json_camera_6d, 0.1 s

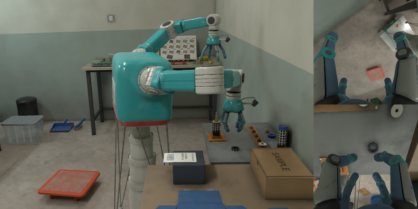R 320 97 1404, 3 96 28, -77 20 -61, 47, tips 0 -31 123, 30 0 123, 0 30 123, -31 0 123. L 334 -276 1961, 4 96 27, 19 26 -95, 126, tips 0 73 123, 73 0 123, 0 -73 123, -73 0 123. Base. Camera 583, -4 -96 -28
{"right": {"position": [0.320, 0.097, 1.404], "rotation": [0.639, 0.193, -0.745, -0.769, 0.201, -0.607], "gripper": 0.047, "thumb": [0.000, -0.031, 0.123], "index": [0.030, 0.000, 0.123], "middle": [0.000, 0.030, 0.123], "ring": [-0.031, 0.000, 0.123]}, "left": {"position": [0.334, -0.276, 1.961], "rotation": [0.980, -0.087, 0.177, 0.194, 0.262, -0.945], "gripper": 0.126, "thumb": [0.000, 0.073, 0.123], "index": [0.073, 0.000, 0.123], "middle": [0.000, -0.073, 0.123], "ring": [-0.073, 0.000, 0.123]}, "base": [0.000, 0.000, 0.000]}

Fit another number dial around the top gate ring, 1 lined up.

{"right": {"position": [0.330, 0.140, 1.394], "rotation": [0.639, 0.190, -0.745, -0.768, 0.201, -0.608], "gripper": 0.048, "thumb": [0.000, -0.031, 0.123], "index": [0.030, 0.000, 0.123], "middle": [0.000, 0.030, 0.123], "ring": [-0.030, 0.000, 0.123]}, "left": {"position": [0.334, -0.276, 1.962], "rotation": [0.980, -0.087, 0.177, 0.194, 0.262, -0.945], "gripper": 0.126, "thumb": [0.000, 0.073, 0.123], "index": [0.073, 0.000, 0.123], "middle": [0.000, -0.073, 0.123], "ring": [-0.073, 0.000, 0.123]}, "base": [0.000, 0.000, 0.000]}
